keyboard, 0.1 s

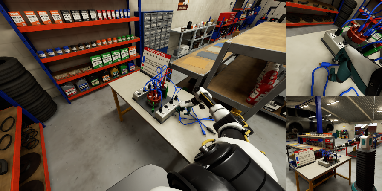R 314 664 501, -6 99 -16, -93 0 36, 19, tips 17 23 106, 17 70 107, 6 44 75, -10 40 66, -21 39 60. Base. Head -30 42. Camera 725, 0 67 74, 100 0 0

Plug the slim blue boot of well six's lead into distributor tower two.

> a3 f4 s2 i2 q2 l2 x6 middle 0 0 -1
